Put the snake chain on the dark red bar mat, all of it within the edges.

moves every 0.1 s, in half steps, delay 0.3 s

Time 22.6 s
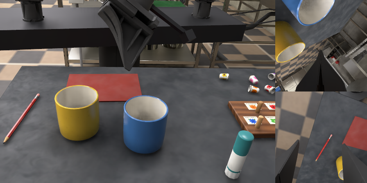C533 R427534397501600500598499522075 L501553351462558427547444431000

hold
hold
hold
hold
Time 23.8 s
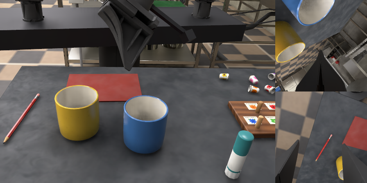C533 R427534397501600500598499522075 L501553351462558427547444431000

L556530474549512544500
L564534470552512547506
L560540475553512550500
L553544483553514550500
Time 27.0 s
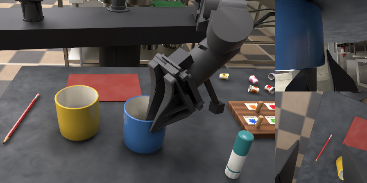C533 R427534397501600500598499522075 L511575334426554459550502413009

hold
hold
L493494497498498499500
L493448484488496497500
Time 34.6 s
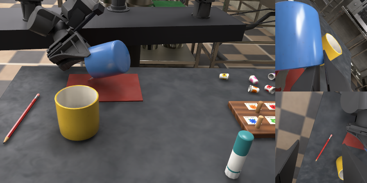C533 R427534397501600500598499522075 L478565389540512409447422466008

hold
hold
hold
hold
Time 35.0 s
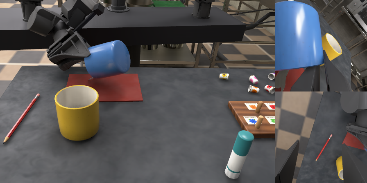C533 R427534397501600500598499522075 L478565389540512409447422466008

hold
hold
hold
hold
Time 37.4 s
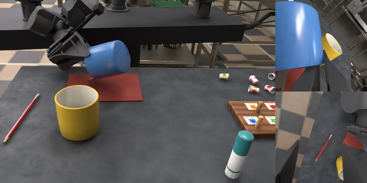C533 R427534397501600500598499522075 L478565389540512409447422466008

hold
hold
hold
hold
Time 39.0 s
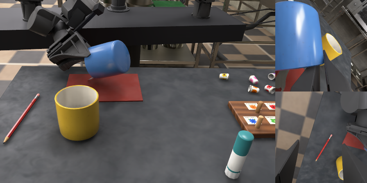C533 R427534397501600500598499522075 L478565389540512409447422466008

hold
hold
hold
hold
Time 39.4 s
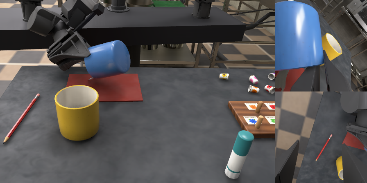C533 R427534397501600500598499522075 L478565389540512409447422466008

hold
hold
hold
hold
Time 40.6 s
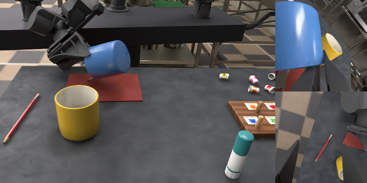C533 R427534397501600500598499522075 L478565389540512409447422466008

hold
hold
hold
hold
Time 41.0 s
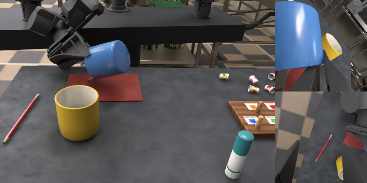C533 R427534397501600500598499522075 L478565389540512409447422466008

L512452496487494499500
L524440484484494507500
L545442475489496506500
L562442470495498507500
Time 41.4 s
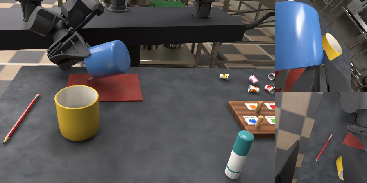C533 R427534397501600500598499522075 L478565389540512409447422466008

L570436462498498516500
L568436455502498527500
L548430451505500541500
L524430447506500552500
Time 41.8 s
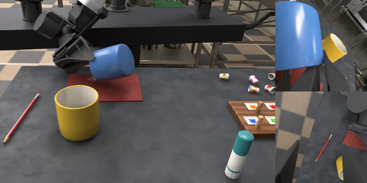C533 R427534397501600500598499522075 L482568389540511409444424466008

L510436446510502560500
L506442444513504562500
L505446441516504565500
L510444439516504567500
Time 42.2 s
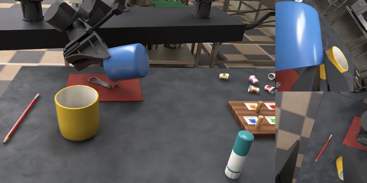C533 R427534397501600500598499522075 L491563383539518410453419464008

L512444436517504570500
L512442434516506571500
L509440432514506571500
L507440431513508573500
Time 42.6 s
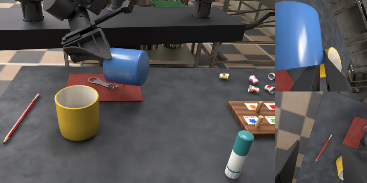C533 R427534397501600500598499522075 L492561376532534411472414457008

L503438430513510573500
L501436429513512573500
L501434429513512573500
L500432426513514573500
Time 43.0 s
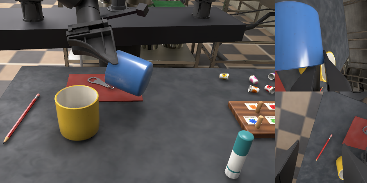C533 R427534397501600500598499522075 L496561369520549415494414449008

L498428428511514572500
L498428428511514572500
L496440431514516571500
L495454433517516568500
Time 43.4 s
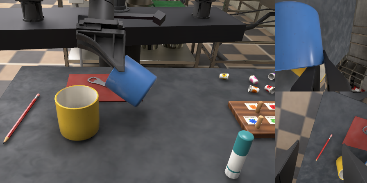C533 R427534397501600500598499522075 L499561361504561421514421440008

L496464438519516569500
L496474442522516567500
L497480445524514566500
L497490449527516565500
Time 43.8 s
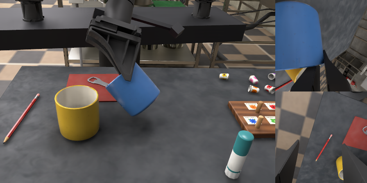C533 R427534397501600500598499522075 L502562353485568428531434432008

L499500456530516564500
L501506461532516563500
L500506468532514563500
L500502470532514565500
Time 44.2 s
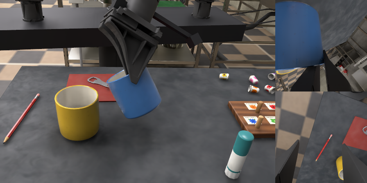C533 R427534397501600500598499522075 L505558346464567435543450425008

L498498469530514564500
L500498470528512563500
L505508463521510559500
L510520461516508550500
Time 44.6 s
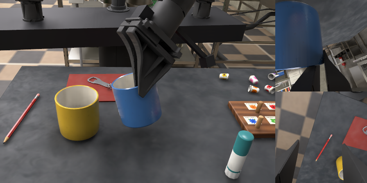C533 R427534397501600500598499522075 L508562340447565446549472418008

L508538471512506540500
L502554484510506528500
L498564499510504517500
L491562505508504512500
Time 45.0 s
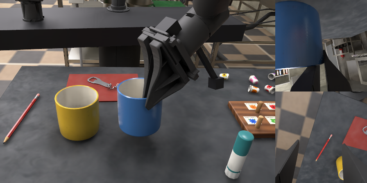C533 R427534397501600500598499522075 L510564335432557453551491415008

L488540502503504508500
L489528500
hold
hold
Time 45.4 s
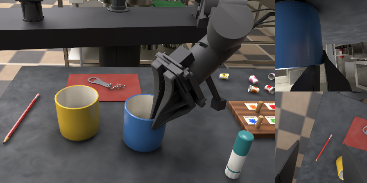C533 R427534397501600500598499522075 L513574334428555458551501414008

L494538508507502505524
L496538514511502505500
L498500514509502504500
L503454514506502502500
L507408514501504503500
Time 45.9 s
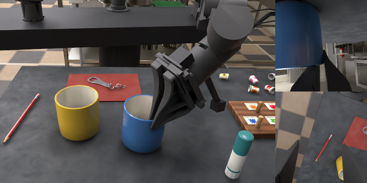C533 R427534397501600500598499522075 L512574334428555458551501414012

L515370515495506502509
L530344517
L549326518484506502505
L564336518
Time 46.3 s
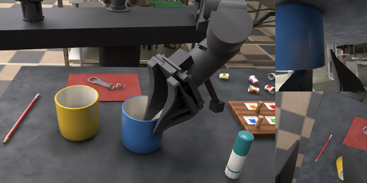C533 R427534397501600500598499522075 L513575336427556460550504414032

L574376526487502501500
L561432530496500500500
hold
hold
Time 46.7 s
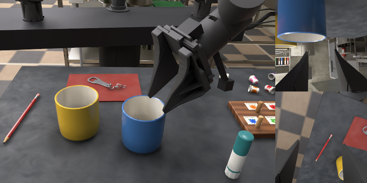C533 R427534397501600500598499522075 L516559337426554459549501413046

L505502519
hold
hold
hold
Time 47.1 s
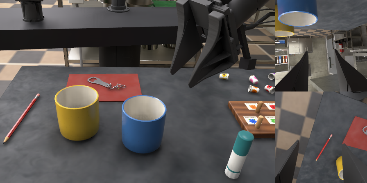C533 R427534397501600500598499522075 L524552340427553457551499414046

hold
hold
hold
hold
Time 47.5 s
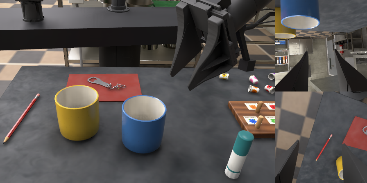C533 R427534397501600500598499522075 L524553340427554457551500414046

hold
hold
hold
hold
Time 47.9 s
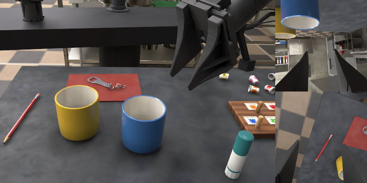C533 R427534397501600500598499522075 L524553340427554457551500414046

done
